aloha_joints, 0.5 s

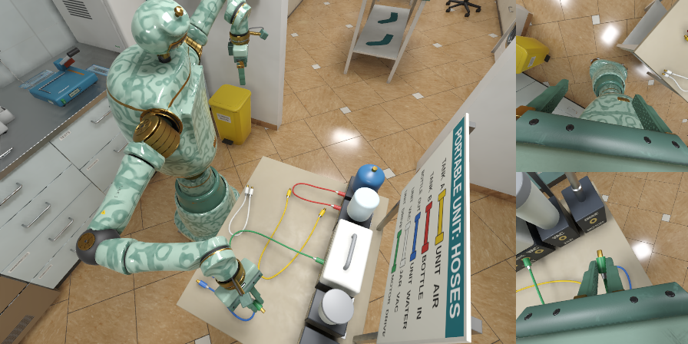R joints 122 114 -114 112 83 -82 -113, 345 -638 158, 41 -33 -85, -65 -76 -1, 15. L joints 144 40 -103 131 161 -99 114, 290 138 337, 0 0 -100, 0 -100 0, 110. Torso joints 347. Base. Camera 380 -741 898, -4 58 -81, 100 1 -4
[2.521, 0.704, -1.790, 2.286, 2.803, -1.736, 1.996, 1.00, 2.134, 1.989, -1.988, 1.950, 1.456, -1.436, -1.974, 0.13, 0.347, 0.000, 0.000, 0.000]

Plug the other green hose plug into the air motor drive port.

[2.525, 0.705, -1.790, 2.284, 2.810, -1.739, 1.997, 1.00, 2.036, 1.738, -2.270, 1.482, 1.571, -0.770, -2.614, 0.00, 0.346, 0.000, 0.000, 0.000]
